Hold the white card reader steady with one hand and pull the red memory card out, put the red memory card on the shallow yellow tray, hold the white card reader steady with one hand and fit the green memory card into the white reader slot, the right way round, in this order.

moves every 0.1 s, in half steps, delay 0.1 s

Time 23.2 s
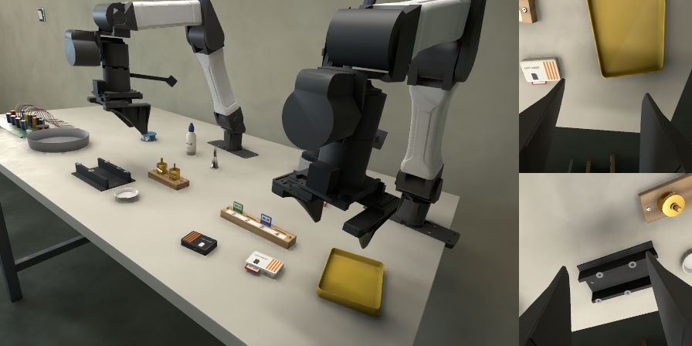C522 R428558447502600500573498432075 L535560348499600502574502432075

hold
E493510
E476533
E458559
E449571
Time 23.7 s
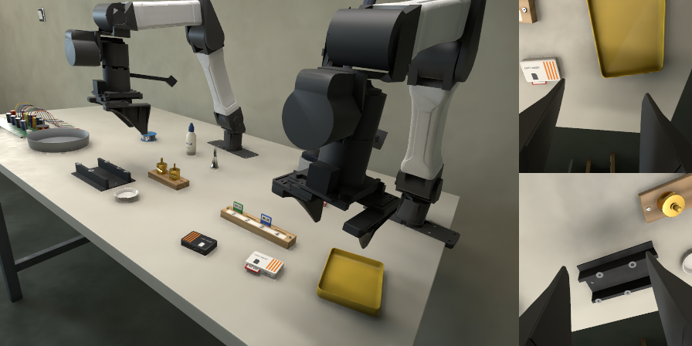C522 R428558447502600500573498432075 L535560348499600502574502432075

E456561
hold
hold
hold
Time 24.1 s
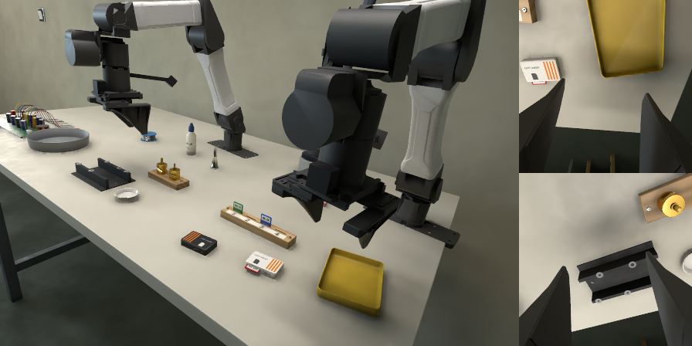C522 R428558447502600500573498432075 L535560348499600502574502432075

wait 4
L481506506495494503500
L460516514489488504500
L432536526485478505500
L406556539483472506500
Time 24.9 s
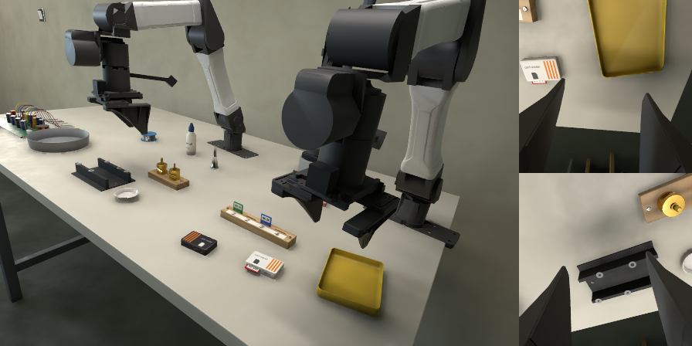C522 R428558447502600500573498432075 L533561348499600501575501433075

L386562543479466508500
L379562539476460511500
L390560530476460511500
L407558523480462510500
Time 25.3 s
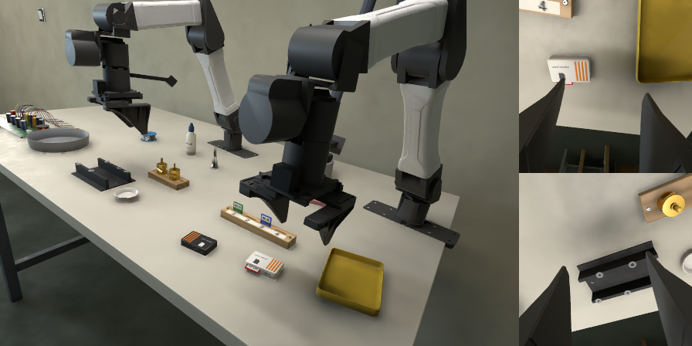C522 R428558447502600500573498432075 L519566356495600493580500440075

L437548511
L464536501
hold
L494522493495488497500
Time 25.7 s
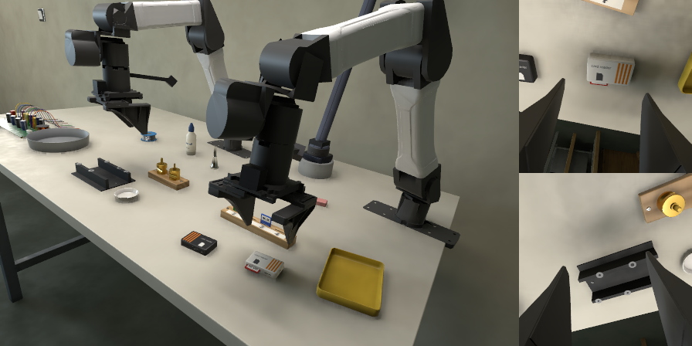C522 R428558447502600500573498432075 L509570359491599486586501450075

L499522496
hold
L504524497
L507534493499494494500
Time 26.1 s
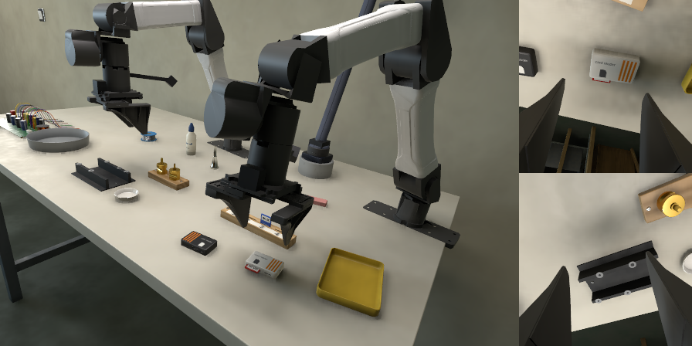C522 R428558447502600500573498432075 L509570358491598485588500452075

L512548489499492494500
L515566485498490492500
L517580484496488493500
L513582481
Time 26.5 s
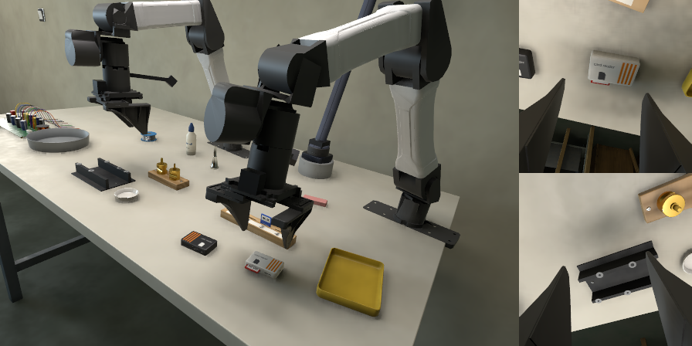C522 R428558447502600500573498432075 L510574358492598484588499453075

L510576480
L504564479495494497500
L500552480
L501542484
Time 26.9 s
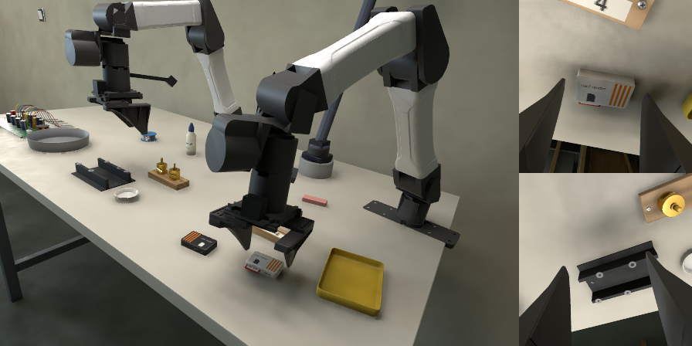C522 R428558447502600500573498432075 L511582357495599484589498455075

hold
hold
hold
hold
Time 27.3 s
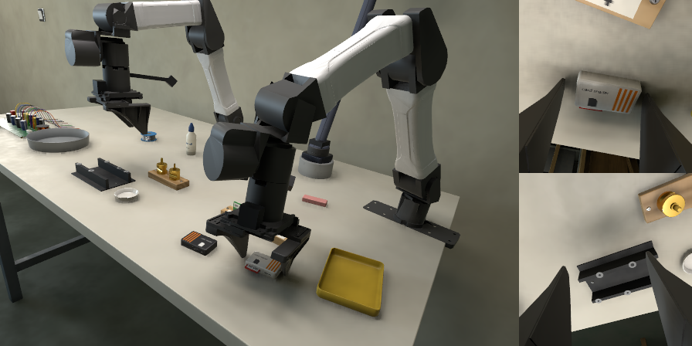C522 R428558447502600500573498432075 L510583356493598483589498455075

hold
L513522493501498494460
L513522493501498494460
L513522493501498494460
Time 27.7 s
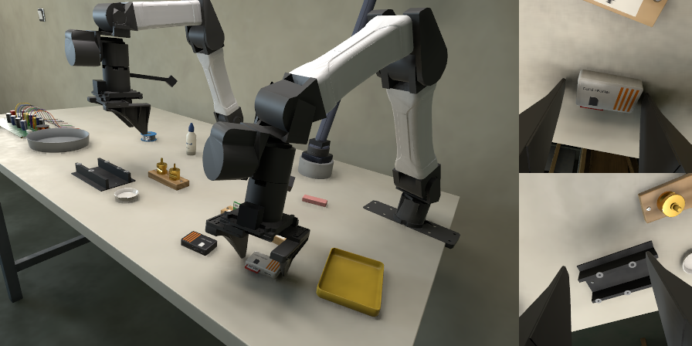C522 R428558447502600500573498432075 L509583356493598482590498455055

L511522496501498494490
L511522496501498494490
L511522496501498494490
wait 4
L507488493499498496500
R502498500500498500500 L503456493498500500500
R514492497497482507500 L499430504500508502500
R529484494494462511495 L496410519505518505500
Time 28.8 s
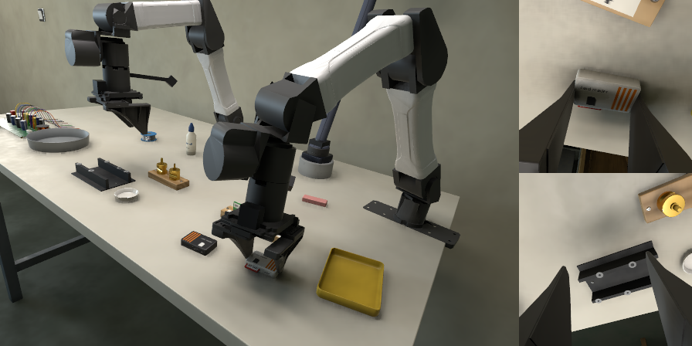C522 R428558447502600500573498432075 L510582356494598483589498455054

R553470491491436518500 L498408543512538510500
R577452489487414525496 L508414570521560512500
R589438484482398530500 L510420592526582517500
R591434484478390533497 L508426609529598523500
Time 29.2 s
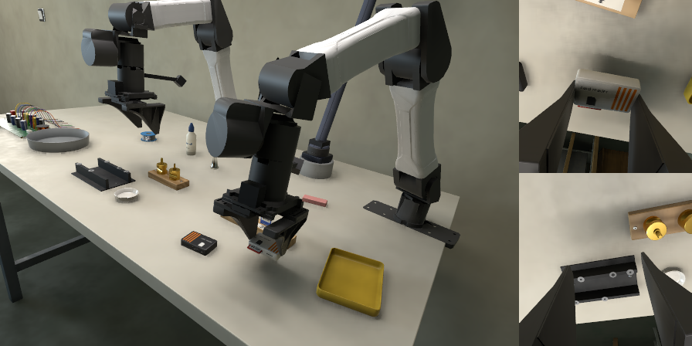C522 R438555446497600497590501457066 L510573360488599489581503441054

R589438484480386533500 L505434617530610529500
R585444485482386534496 L510440622531616531500
R586448483484386534500 L510442622529618535500
R586448481483386536497 L508440621529616541500
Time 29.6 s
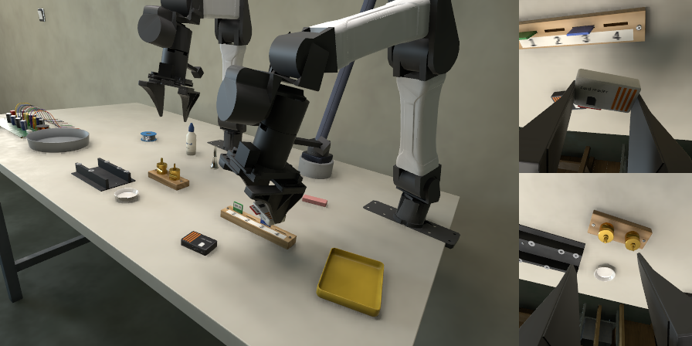C522 R454546443490598483599511507059 L510565374476597509546519413054

R588446480483388536500 L508438619526616548500
R590444482481388538496 L506436619525614552500
R590444482479390539500 L506436619524612558500
R590444482477390539497 L506436621523610563500
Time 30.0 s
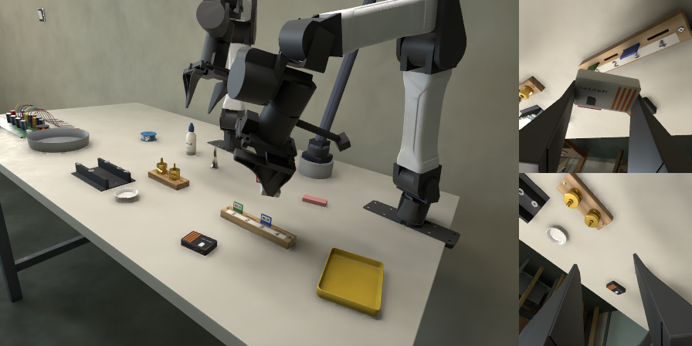C522 R469539441489594469580527554052 L510557388468589531496532405054

R592444481477392539500 L508436621522608567500
R592442481475394540496 L508436621522604571500
R594440479471396540500 L508434619521600575500
R596440479469396541497 L505434617522598579500
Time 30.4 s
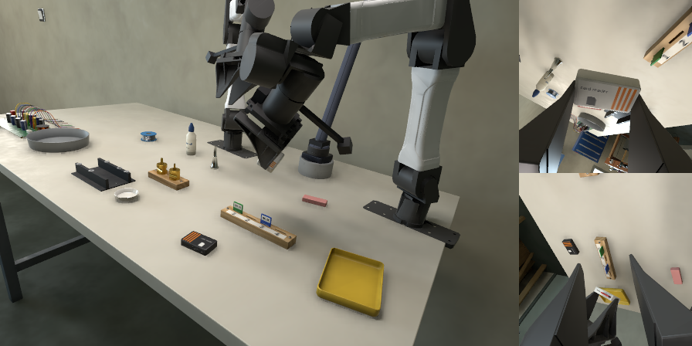C522 R485531440496589455540543581045 L510550403464576554447530421054

R598440478468398541500 L501434614521594585500
R595440477465402540500 L494432611520588590500
R585446477467412537500 L494436601519578586500
R569454478470428533500 L495442587517564576500
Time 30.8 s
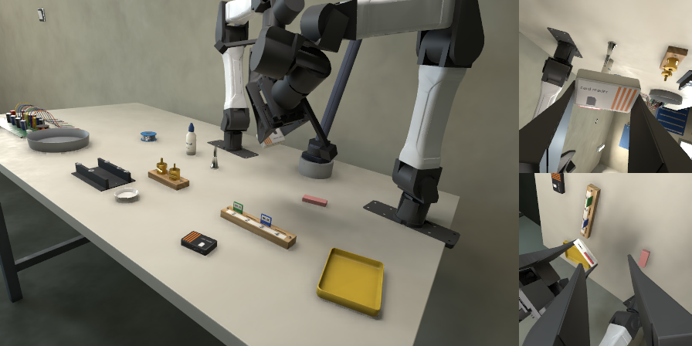C522 R500524438507583444494556582042 L510543416466559573414512450054

R545464481477448525500 L495454564514546560500
R523476483483468518497 L494466542
hold
hold
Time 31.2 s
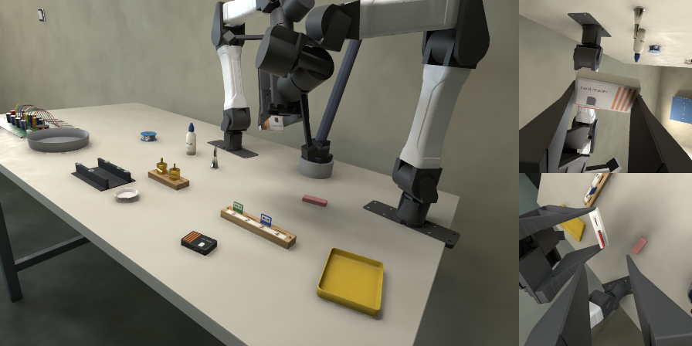C522 R506520436513579440472561575039 L509539423468549581406495466054

R499492494 L499486515505508513500
hold
hold
hold
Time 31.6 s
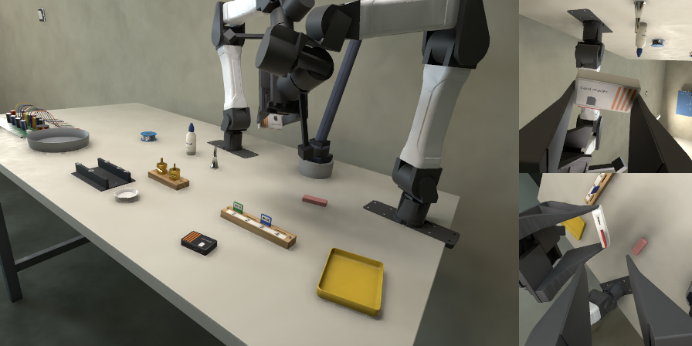C522 R506520436513579440470561574039 L509539423468548581406493467054

R504512487498498500495
R510530478502496500486
R516546468502494500500
R520556459502492500490
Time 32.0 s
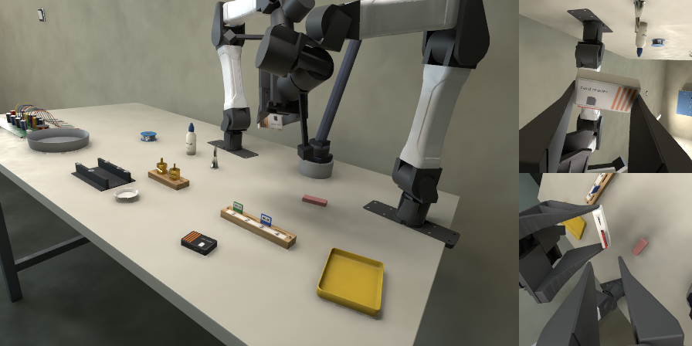C522 R506522435512579440470560574025 L509539423468548581406493467054

R525562454500490500500
R529560451498488498495
R527550454495488497500
R526538458
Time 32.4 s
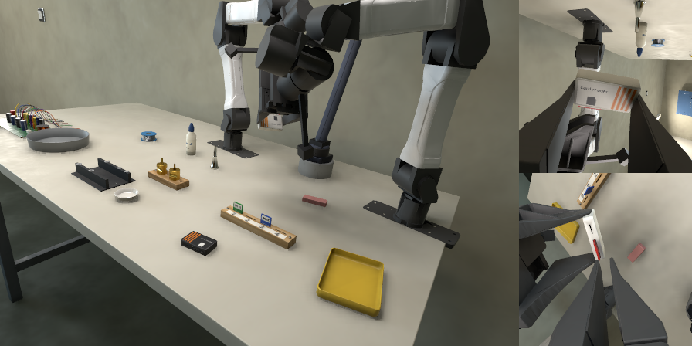C522 R508530431513581442468559574010 L509539423468548581406493467054

R522526465
hold
hold
hold
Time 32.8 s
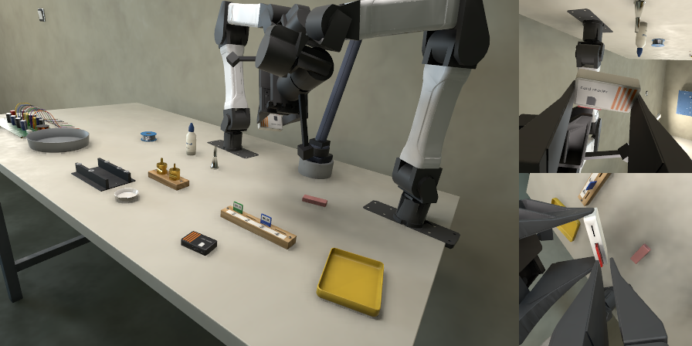C522 R510532427515579441467561572010 L509539423468548581406493467054

R504510491500496500500
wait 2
R504516491
R504520487
R505526483
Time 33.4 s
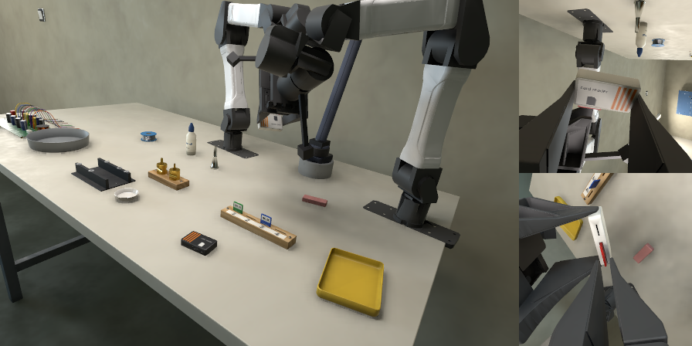C522 R510532427516579440467561572010 L509539423468548581406493467054

R504530479
R506530478
R508528478
R508526480
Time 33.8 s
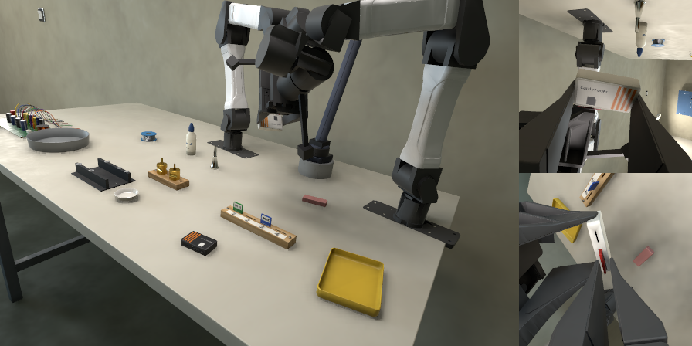C522 R510535425515579441466561572010 L509539423468548581406493467054

R507524482
hold
hold
hold
R504518489500498500497
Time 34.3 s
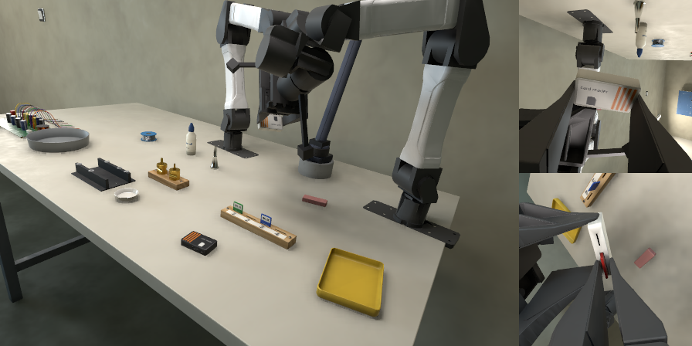C522 R511535424516579440466561572010 L509539423468549581406493467054

hold
hold
R503520493502498500497
hold
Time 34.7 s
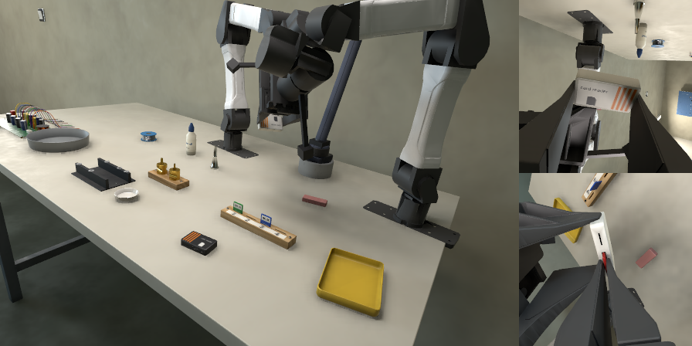C522 R511536424516578440466561571002 L509539423468549581406493467054

hold
hold
hold
R505518493502498500507
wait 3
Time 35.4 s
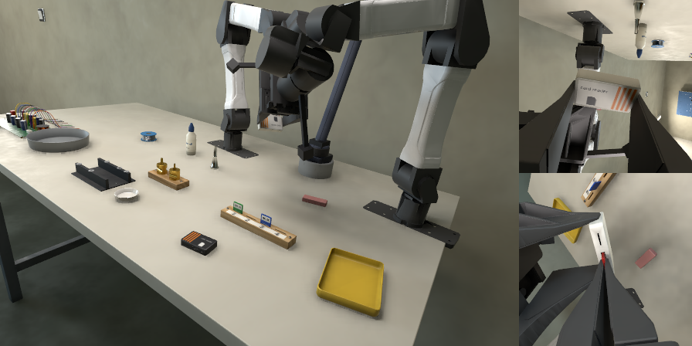C522 R511535424516578440466562571002 L509539422468549581406493467054

hold
R498492498498500500500 L504504497498500500500
R493470504494502499500 L505522485491496494500
R489458508492504500500 L507532474485494489500
R488450511489504498500 L508540468481492487500
R484442513487506498500 L509546465478492484500
R483436516 L511552463476492484500
R481432518485508499500 L513552463476492482500
R480428520 L512554461
R480430520 L514554460476492482500
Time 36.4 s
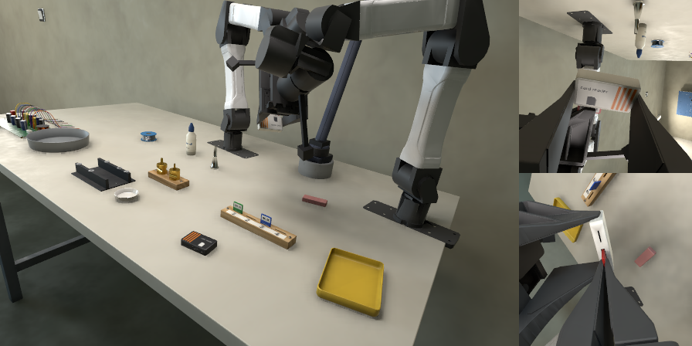C522 R510533425516578440466562571002 L509540421467551580406493466054

R481432518 L513550465
R484440511
R488462511
hold
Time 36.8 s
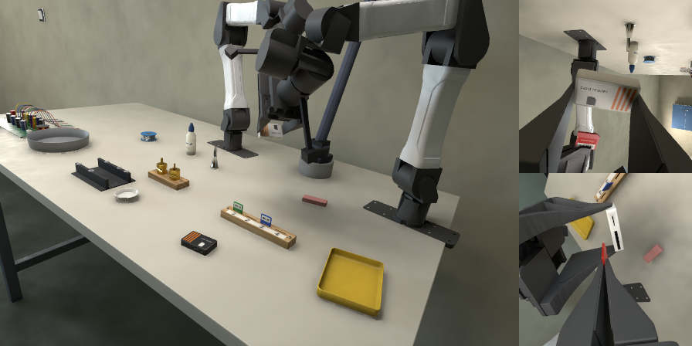C522 R509526427516574435468566568002 L510543418467558575407493465054

hold
L519512472497490495500
R496490501 L529502449500482498500
R508510480498498498500 L540498414502468500500
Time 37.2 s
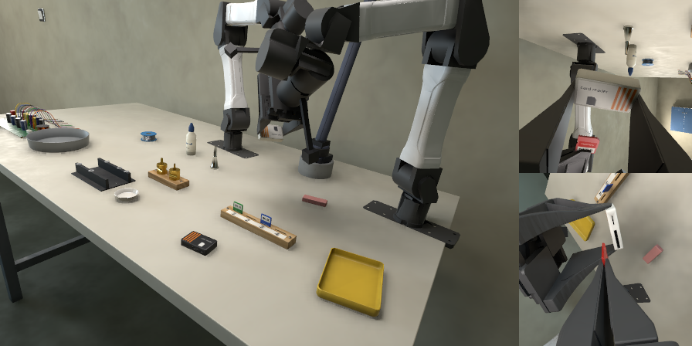C522 R508526427515575435468565569002 L510544416466559574408494462054

R521532453497494496500 L551492388502456502500
R535552420497492495500 L556486372501450504500
R551570388494488493500 L559488366503448504500
R559570370492486491500 L554494361504448501500
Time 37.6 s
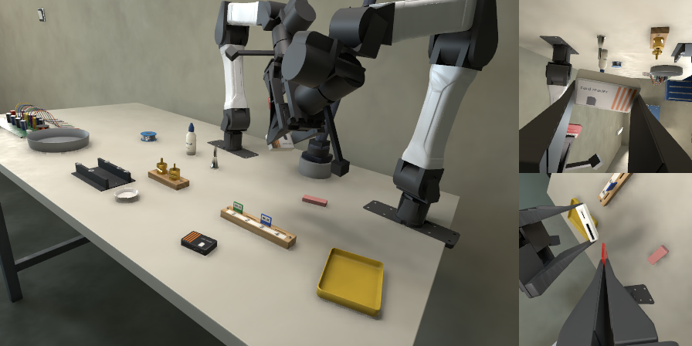C522 R511531420516575436468566569002 L516543397448559562420493440054

R568556360485484487500 L548498356504448501500
R571544357481484486500 L545500350505446503500
R573540355478484484500 L542500345503446504500
R574538352478484484500 L544500342503444504500
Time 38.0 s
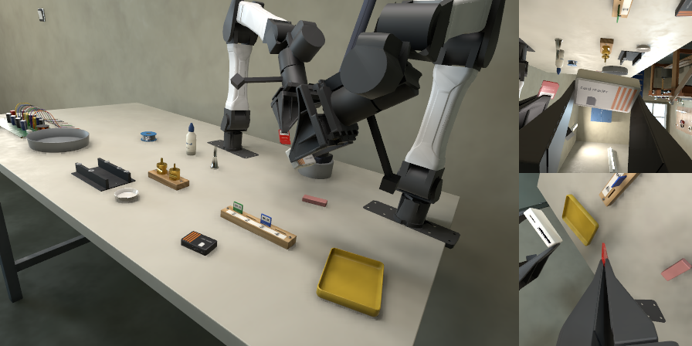C522 R518543404520575437467566567002 L524544374433559545441494420054

R574536348476484482500 L544498342498446502500
R574536348476484484500 L538492356497452505500
R572540351478484484500 L530490378495460503500
R570544353481484486500 L517492413496472503500
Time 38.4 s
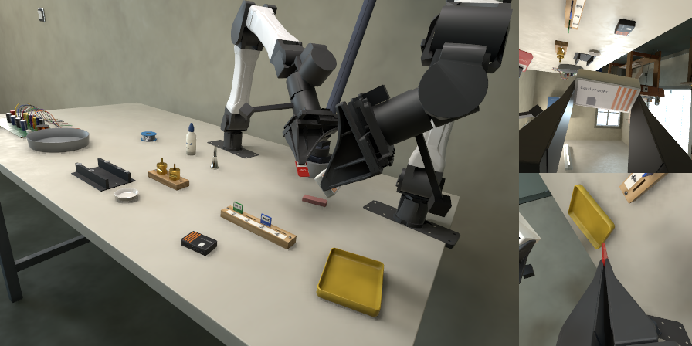C522 R526552386527570434467571562002 L531545354424560527462494408054

R569546356481484486500
R566548360483484487500 L500494469
R561550365483484487500
R554548381485486489500
